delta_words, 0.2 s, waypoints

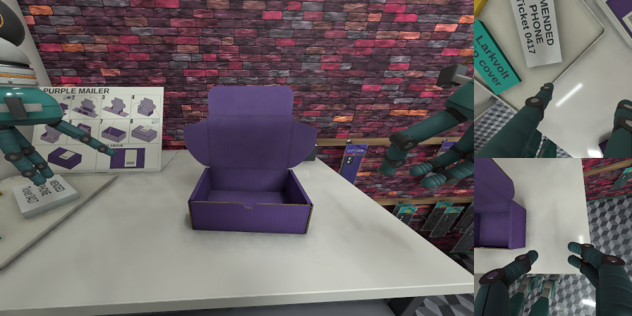R 262 111 215, -19 92 34, 98 20 1, 46, tips 0 -32 145, 12 31 146, -12 31 147. L -369 139 278, -4 100 -1, 72 4 69, 95, tips 0 101 129, 12 -7 155, -12 -16 156. Base. Camera 251, 0 39 92, 100 0 0

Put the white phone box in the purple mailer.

R right 0 open 1t500500500i500500500m500500499 L left 53 down 6 away 10 tipnear 1 ccw 6 close 1t500500500i500494500m500500500 B500500500
